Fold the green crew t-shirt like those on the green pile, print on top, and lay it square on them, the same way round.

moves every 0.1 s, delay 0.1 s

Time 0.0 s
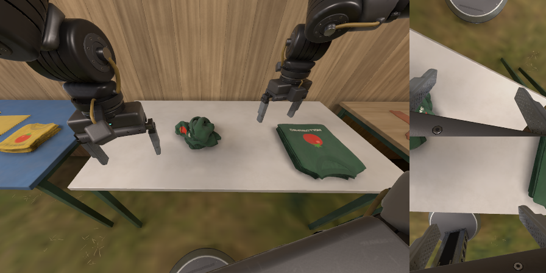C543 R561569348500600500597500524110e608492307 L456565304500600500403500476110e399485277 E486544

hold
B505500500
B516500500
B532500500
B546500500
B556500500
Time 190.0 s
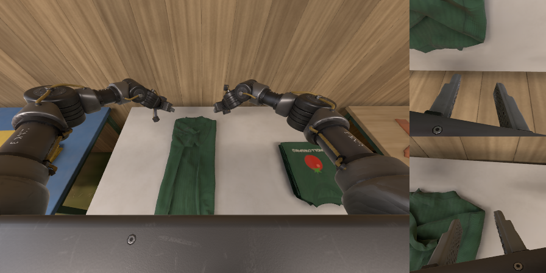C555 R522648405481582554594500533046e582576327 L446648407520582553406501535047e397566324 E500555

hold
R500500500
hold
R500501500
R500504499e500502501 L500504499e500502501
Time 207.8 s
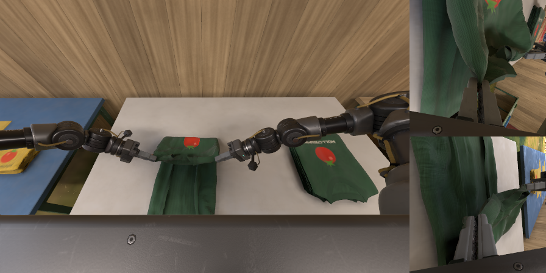C555 R512635315417556492445417493004e623563311 L446635316582556491556417492004e352557286 E500555

R500502483510493501500 L498502483511507499500
R500503478514491501500 L498503478513509499500e493506485
R500504474515490502500 L497505475515510499500
R500505473515489502500 L498505473515511498500
R499506474515489502500 L498506473515511498500
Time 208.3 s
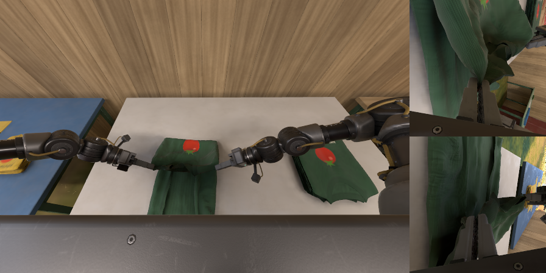C555 R512636304417556491449420467004e624566309 L445637306582556491550421466004e348559279 E500555

R499507474515490502500 L498507473515511498500
R499508472515490502500e505522489 L498508473515510498500
R499508471515490501500e505523488 L498508472515510499500e494507481
R499509470511493500500e501522490 L498509470511507500500
R500510469506496499500 L498510468507505501500
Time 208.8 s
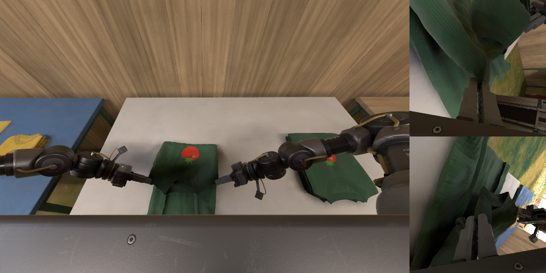C555 R511640290418556492458431441004e626576304 L444641292582556491541431440004e345562270 E500555

R499512468503498498500 L498512468503502502500
R499513469501499498500 L498513469501501503500
R499515468500500497500 L498515468500500503500
R499515469499501497500 L499515469499499503500
R499516469497503496500e493526490 L498517470496497504500
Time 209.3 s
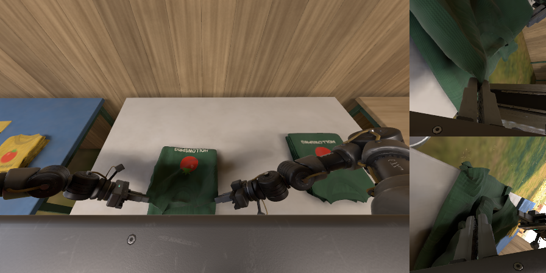C555 R511647274420560492456434439004e625588299 L443648276580560491543434438004e344564264 E500555

R499518472494505495500e493525489 L498518472494495505500
R499516477493505496500e495524486 L498517477494495505500e500510491
R499512484495504497500e499521483 L499513484495496503500e500509491
R500507491 L499507491497498502500
R500503497499501499500
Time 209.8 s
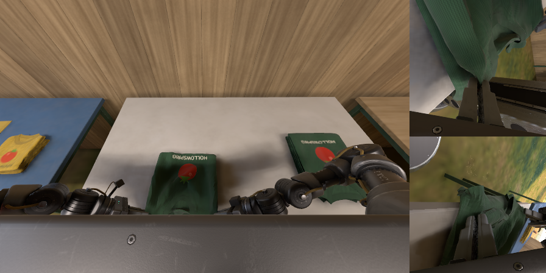C555 R510654264424564492449432448004e623599293 L442655266576564491551432447004e343568261 E500555

hold
hold
hold
hold
hold
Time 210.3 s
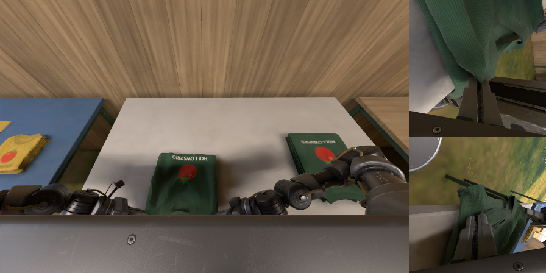C555 R510654264424564492448432448004e623599293 L442655266576564491551432447004e343568261 E500555

hold
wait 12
R500498501498502500500 L501498501497497500500
R500495503494505501500 L501496503494495499500
R500492506490508501500 L500492506490492499500
R501489508487511501500 L500490508488489498500
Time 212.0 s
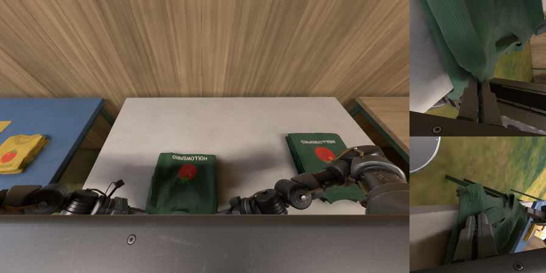C555 R510653265423563492447429454004e623597294 L442654267577563491553429453004e343567260 E500555

R501488510486512502500 L501488509486488498500
R500487511485512502500 L501487510485488498500
R500487512485512502500 L501486512485488499500
R500485513485512502500 L500486514485488498500
R501485515486512502500 L500485514485488498500
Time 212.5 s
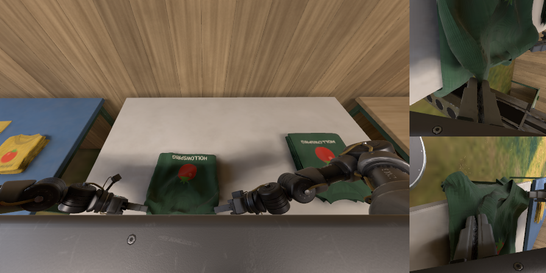C555 R510647270419559493443420485004e626592295 L442648272580559492558420483004e342564259 E500555

R501484515486512502500 L501484515486488498500
R501484516486511501500 L501484516486488498500
R501484516485512501500 L501484517485488498500
R500483517485512502500e503481508 L500483517485488498500
R500483517485512502500e503482507 L501482517485488498500
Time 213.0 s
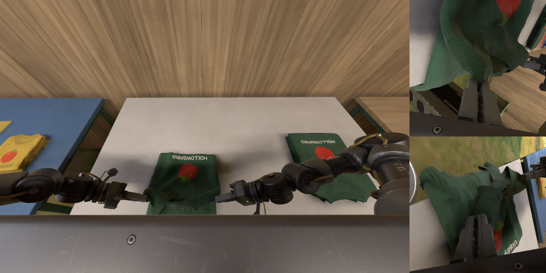C555 R511639278417555496445418517004e629584298 L443640280583555495555418516004e342561258 E500555

R501481519486511502500 L501481518486489497500
R501479520485511502500 L501479520485489497500
R501476522485511503500 L501476521485489497500
R501474523485511503500 L501474522485489497500
R501471524485511503500 L501471524485489497500
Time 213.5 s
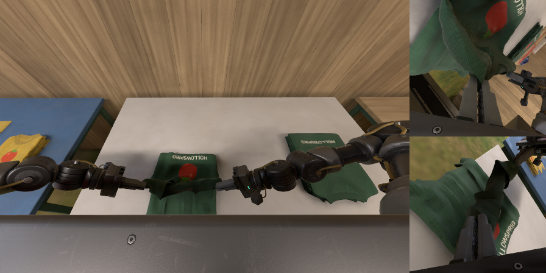C555 R511628288414550499455424548004e631573300 L443629289586550498546424547004e341558257 E500555

R501469525485511503500 L501468526485489497500
R501468527485511503500e504470504 L501467527485489497500
R501468528485511503500e504468504 L502467528485489496500
R501468529485511503500 L502468529485489496500
R501469530485511503500 L502469530485489496500
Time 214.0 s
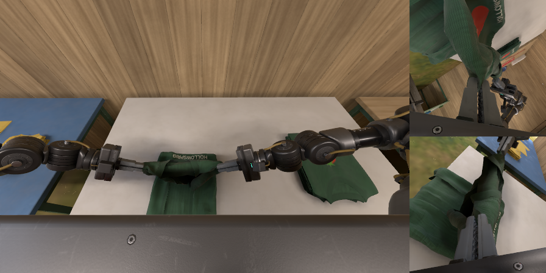C555 R512613301411546503470438573004e633559302 L444614303589546502531438572004e341555259 E500555

R502470532485511503500 L502470531485489497500
R502472533485511503500 L501472532485489497500
R502475534485511503500 L502475533485488497500
R501479534485511503500 L502479534485488497500
R501484535485511503500e498487502 L502484535485489496500e505495519
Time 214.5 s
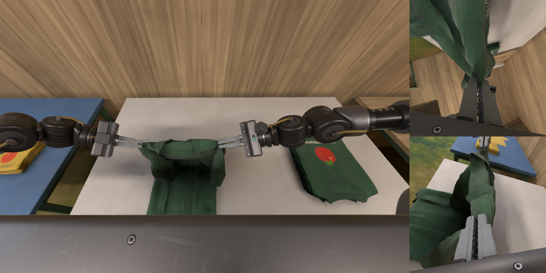C555 R513599318410543508489459590004e634548302 L445600319590543508512458590004e343554265 E500555

R501488535485511503500 L501488536485489496500
R502494538486511503500 L501493538485489497500
R502497540487510503500 L501497540486490498500
R502500542487509503500e490498509 L502500542488491498500
R501501543488508502500 L502501543489492498500
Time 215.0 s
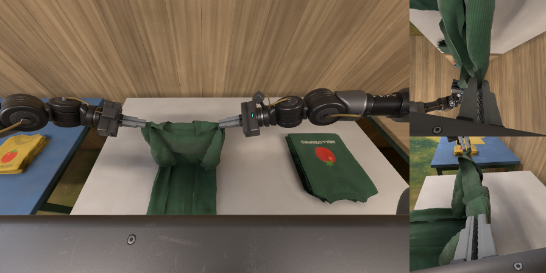C555 R514595336410540514508482598004e631546305 L446595338590541513494482598004e347553277 E500555

R501502543489508502500 L502502543489492498500
R501503542490507502500 L501503542490493498500e515499528
R502505542490507502500 L502505542490493498500
R502506541491507501500 L502505541491493498500
R502507534493506501500 L502506534492494499500
